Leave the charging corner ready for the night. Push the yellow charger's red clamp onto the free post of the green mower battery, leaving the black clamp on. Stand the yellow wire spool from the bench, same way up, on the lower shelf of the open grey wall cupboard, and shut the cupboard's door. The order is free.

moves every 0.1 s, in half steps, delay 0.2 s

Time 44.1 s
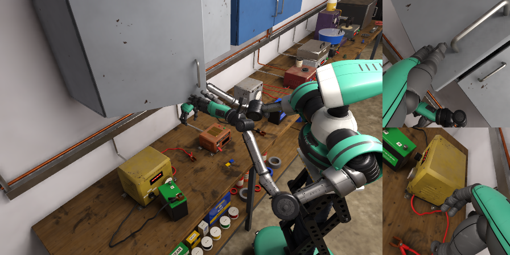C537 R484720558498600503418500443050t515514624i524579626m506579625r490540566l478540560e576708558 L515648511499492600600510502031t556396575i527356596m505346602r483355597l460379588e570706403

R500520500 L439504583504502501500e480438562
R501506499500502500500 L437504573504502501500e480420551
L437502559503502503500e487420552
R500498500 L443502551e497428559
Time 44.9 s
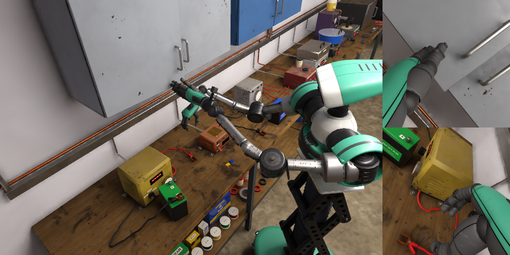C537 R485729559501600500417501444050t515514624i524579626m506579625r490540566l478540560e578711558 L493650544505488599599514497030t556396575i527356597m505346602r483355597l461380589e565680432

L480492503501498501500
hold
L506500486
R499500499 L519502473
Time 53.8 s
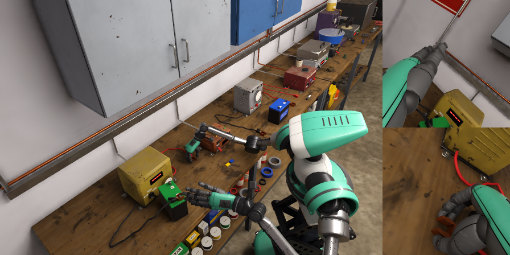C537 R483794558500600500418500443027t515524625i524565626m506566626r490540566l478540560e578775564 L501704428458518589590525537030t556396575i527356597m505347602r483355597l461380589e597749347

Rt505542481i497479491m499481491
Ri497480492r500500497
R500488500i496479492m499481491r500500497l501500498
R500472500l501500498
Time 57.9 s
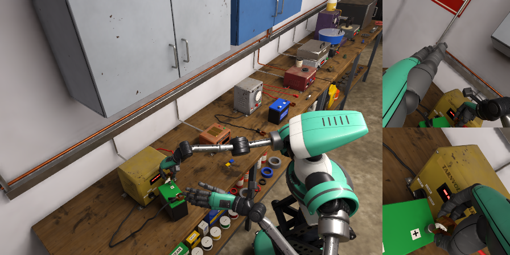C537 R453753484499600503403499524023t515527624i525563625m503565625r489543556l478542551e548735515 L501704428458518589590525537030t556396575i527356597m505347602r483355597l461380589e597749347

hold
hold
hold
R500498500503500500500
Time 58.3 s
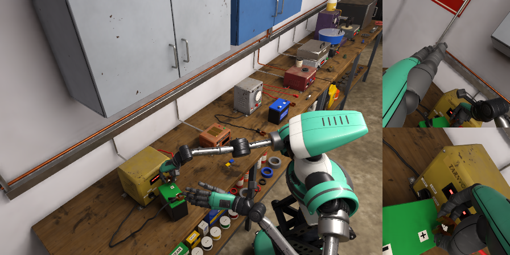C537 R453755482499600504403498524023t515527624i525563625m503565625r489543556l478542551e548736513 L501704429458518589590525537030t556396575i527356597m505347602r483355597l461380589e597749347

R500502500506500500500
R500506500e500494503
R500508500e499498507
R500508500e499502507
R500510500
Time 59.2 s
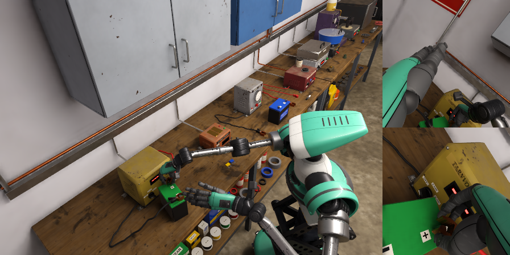C537 R452759482499600506403498524023t515527624i524563625m504565625r489543556l478542551e548736514 L501704428458518589590524537030t556396575i527356597m505347602r483355597l461380589e597749347

R500510500
R500510500
R500514500
R500500500
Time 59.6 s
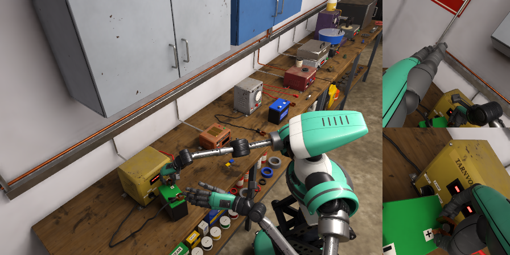C537 R453761482499600506403498524023t515526624i522563625m507565625r489543556l478542551e548737515 L502704428458518589590525537030t556396575i527356597m505347602r483355597l461380589e597749347

hold
hold
hold
hold
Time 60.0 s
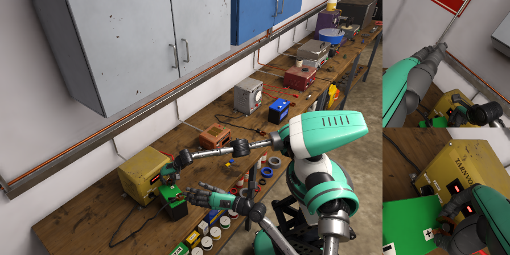C537 R453761482499600506403498524023t515526624i522563625m508565625r489543556l478542551e548737515 L501704428458518589590525537030t556396575i527356597m505347602r483355597l461380589e597749347

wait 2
R500502500
R500506500
R500510500
R500514500
R500518500
R500522500
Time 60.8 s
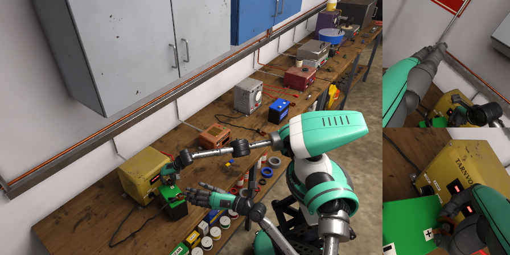C537 R453761482499600506403497524023t515527624i522563625m508566625r489543556l478542551e548738515 L502704428458518589590525537030t556396575i527356597m505347602r483355597l461380589e597749347

R500524500
R500528500
R499532501
R499534501
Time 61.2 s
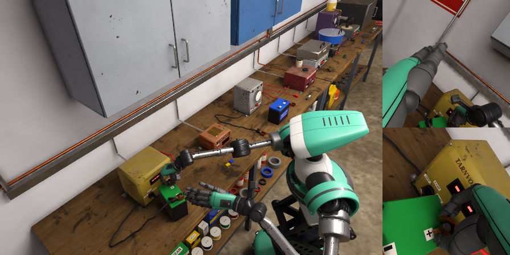C537 R453761482498600506403496524023t515527624i522564625m508566625r489543556l478542551e548738515 L502704428458518589590525537030t556396575i527356597m505347602r483355597l461380589e597749347

R499538501
R497542500
R497546500
R494504500501500499500
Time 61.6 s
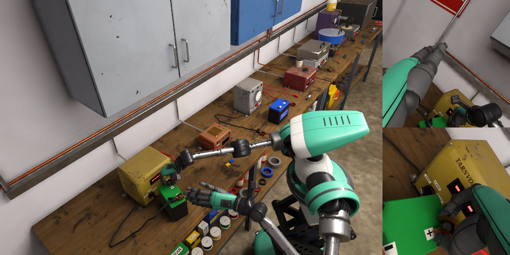C537 R453761482497600506403496524023t515527624i522564626m508566625r489543556l478542551e548739515 L502704428458518589590525537030t556396575i527356597m505347602r483355597l461380589e597749347

R496504501
Rt505539482i498478491
R500504500 L500498500
hold
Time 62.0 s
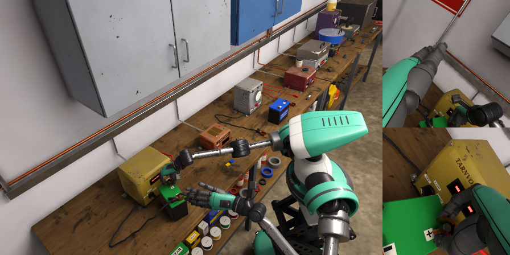C537 R453761482498600506403497524023t515526624i522563625m508565625r489543556l478542551e548738515 L501704428458518589590524537030t556396575i527356597m505347602r483355597l461380589e597749347

hold
R499500499
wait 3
Rt503529490i498485495m498487495
Rt501509498i499496499m499496499
Rt500499500i500501500m500501500
Rt500499500i500501500m501501500
R500502500t500499500i500502500m501502500
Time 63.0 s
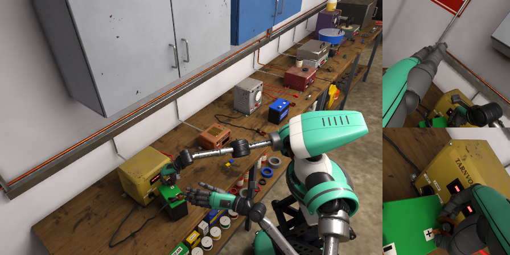C537 R453761482498600506403497524024t515526624i523563626m507566625r489543556l478542551e548738515 L502704428458518589590525537030t556396575i527356597m505347602r483355597l461380589e597749347

Rt500499500i500502500m501502500
Rt501495500i500508500m500506500r500499502l500499501
Rt501490500i500512500m499511500r500499504l500499502
Rt501489500m499508500l501498505
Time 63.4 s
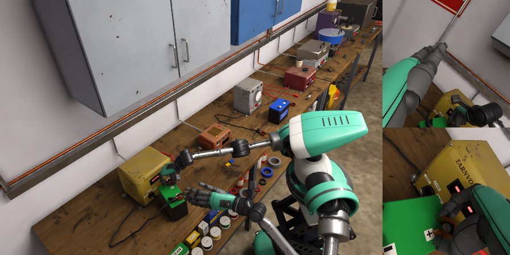C537 R453761482498600506403497524029t514523624i523566626m508568626r489543556l478542551e548738515 L502704428458518589590525537030t556396575i527356597m505347602r483355597l461380589e597749347

Rt501490500m499505500r500499506l501499503
Rl501498505
Rr500500504l501499504
R500498500r500500502
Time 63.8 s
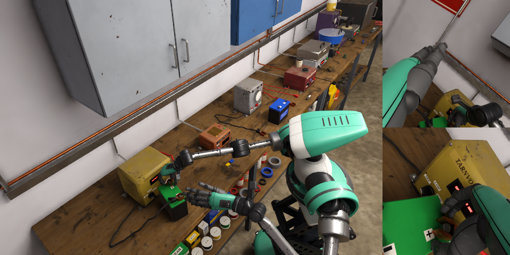C537 R453761482498600506403497524048t515514624i523577626m507577626r490541560l478540555e548738515 L501704428458518589590525537030t556396575i527356597m505347602r483355597l461380589e597749347

R501486501500500497500t500499501r500500502
R504470501t500502501l500500501
R511452500t499504501r500500501
R520442503t499504500
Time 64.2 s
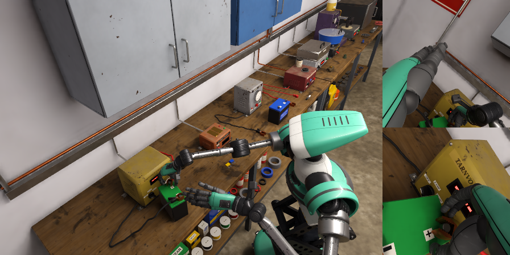C537 R453760482499600506403498524052t516511624i523577626m507578626r490541564l479539559e548737515 L501704428458518589590525537030t556396575i527356597m505347602r483355597l461380589e597749347

R532432510
R545430512
R554434514t500501500r500499501
R558442516e498496541
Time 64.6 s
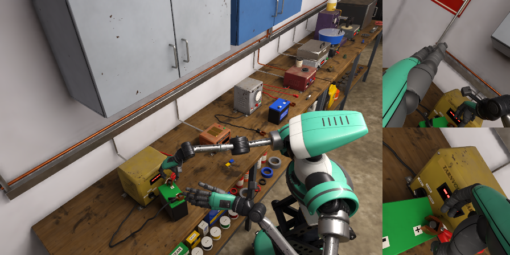C537 R457748483499600506403498524048t515515625i523578626m507578626r490541565l478539559e547734517 L501704428458518589590525537030t556396575i527356597m505347602r483355597l461380589e597749347

R554452514e501490544
R547464513501500499500e501486538
R537474509e501486530
R525484506e501490518
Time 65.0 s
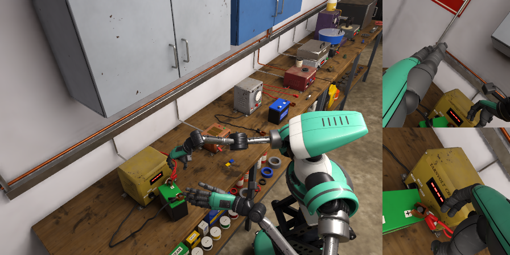C537 R468736486499600506403497524047t515516625i523578626m507578626r490540566l478539559e547733525 L501704428458518589590524537030t556396575i527356597m505347602r483355597l461380589e597749347

R511492503
hold
hold
hold
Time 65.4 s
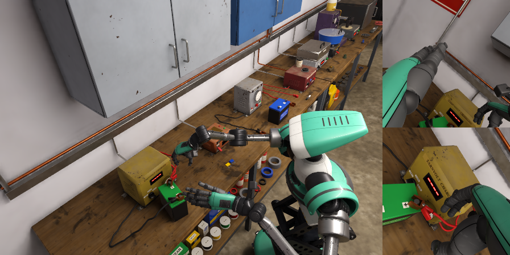C537 R474732487499600507403497524047t515516625i523578626m507578626r490540566l478539559e547731530 L502704428458518589590525537030t556396575i527356597m505347602r483355597l461380589e597749347

hold
hold
hold
hold
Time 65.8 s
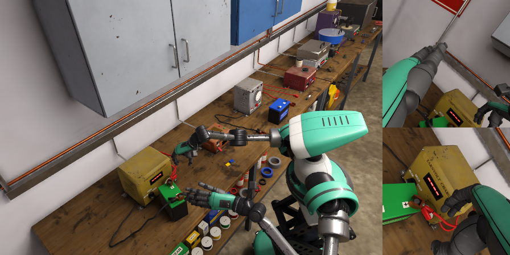C537 R474732487499600507403498524047t515516625i523578626m507578626r490540566l478539559e547731530 L501704428458518589590525537030t556396575i527356597m505347602r483355597l461380589e597749347

hold
hold
hold
hold
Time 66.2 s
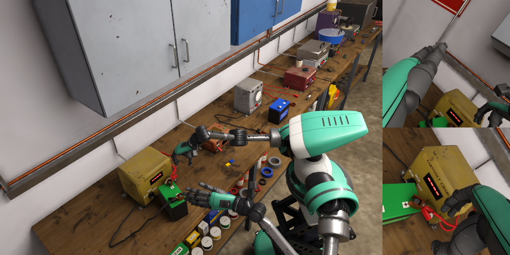C537 R474732487499600507403498524047t515516625i523578626m507578626r490540566l478539559e547731530 L501704428458518589590525537030t556396575i527356597m505347602r483355597l461380589e597749347

done
